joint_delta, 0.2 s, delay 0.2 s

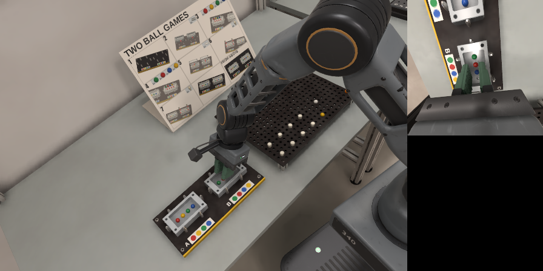R joints 65 35 115 42 32 -112, 299 -361 25, 36 6 -93, 17 -99 0, 17. Torso joints 503. Base. Camera 459 50 751, -19 -59 -78, -83 52 -19

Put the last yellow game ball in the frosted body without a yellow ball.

R609425567462543434500 B500500500
